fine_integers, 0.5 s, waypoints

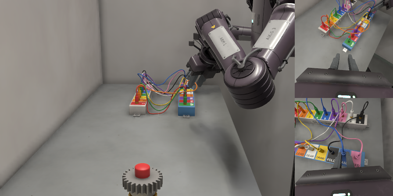R 345 -435 70, 60 15 -79, 25 -97 0, 13. L 324 -17 151, 30 -54 -79, -87 -49 0, 26. Base. Camera 379 1153 437, 9 -96 -28, -100 -9 -1
34467,-43464,6995,-28736,-3632,-9877,1256,32361,-1667,15087,23265,-13602,8025,2647,0,0,0

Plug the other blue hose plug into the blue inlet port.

34360,-43454,6013,-28742,-3623,-9870,0,32362,-1655,15089,23252,-13592,8034,2647,1,6,-2
